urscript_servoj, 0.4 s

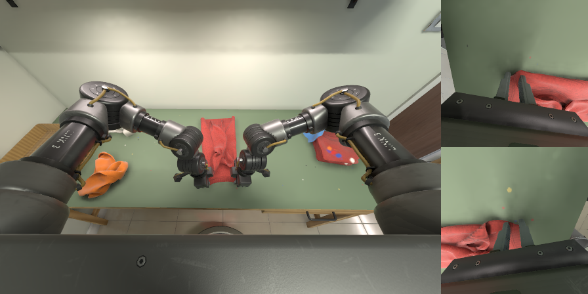R joints 82 15 -114 118 -60 -25 93, 391 -70 795, 9 18 -98, -99 -6 -10, 20. L joints 83 12 -116 118 -60 -28 106, 388 61 796, 12 -16 -98, 99 9 11, 19. Torso joints 737. Base. Head 0 54. Camera 122 0 1423, 58 0 -81, 0 -100 0
servoj([1.4289, 0.2571, -1.9898, 2.0509, -1.0500, -0.4445, 1.6260]) # right
rq_move(209) # right
servoj([1.4500, 0.2010, -2.0256, 2.0635, -1.0524, -0.4852, 1.8482]) # left
rq_move(212) # left
set_torso([0.737])
set_base([0.000, 0.000, 0.0000])
set_head([0.0012, 0.9509])

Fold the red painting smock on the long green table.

servoj([1.4266, 0.2547, -1.9932, 2.0578, -1.0517, -0.4602, 1.6330]) # right
rq_move(221) # right
servoj([1.4459, 0.2015, -2.0256, 2.0605, -1.0501, -0.4789, 1.8455]) # left
rq_move(221) # left
set_base([0.000, 0.000, 0.0001])
set_head([0.0027, 0.9499])
